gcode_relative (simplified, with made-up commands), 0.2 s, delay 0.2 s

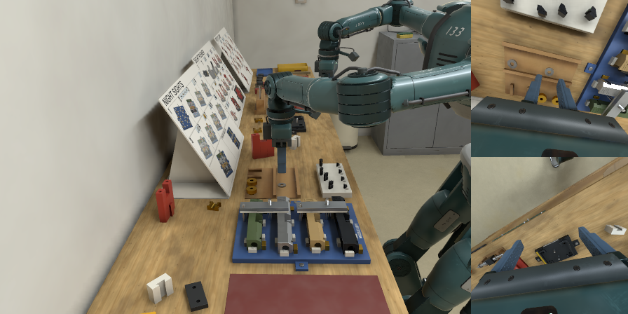R 390 -330 123, 0 0 -100, 15 99 0, 110. L 499 121 60, 0 0 -100, -13 99 0, 31. Base. Camera 387 1065 510, 22 -89 -41, -98 -21 -6

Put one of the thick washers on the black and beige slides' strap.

T2 G91 G1 X-0.4 Y0.7 Z-1.6
